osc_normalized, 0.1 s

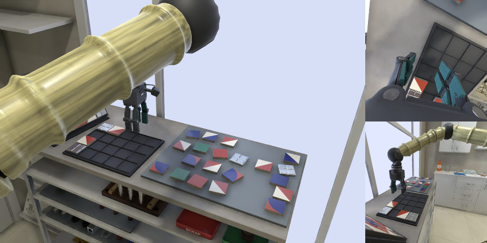R 846 -290 66, 1 0 -100, -98 18 -1, 58. Camera -93 -598 630, 86 13 -50, 15 -99 1

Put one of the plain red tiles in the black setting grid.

[-0.039, -0.173, -0.003, -0.012, 0.001, 0.036, -0.03]
